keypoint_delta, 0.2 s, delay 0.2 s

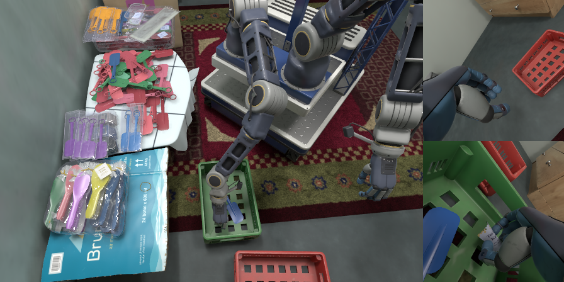R 37 1011 258, 0 100 0, 4 0 -100, 7, tips 15 26 90, 15 53 91, 5 37 61, -8 34 55. L 400 626 243, 0 100 0, 3 0 100, 20, tips 13 -23 104, 18 -55 105, 3 -56 105, -11 -56 103. Camera 1065, 0 85 53, 100 1 0

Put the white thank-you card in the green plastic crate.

R500532501501499494500499503t500501499i500499500m500500500r500500500 L500500500500500495500500504t500500500i499500500m500500500r500500500
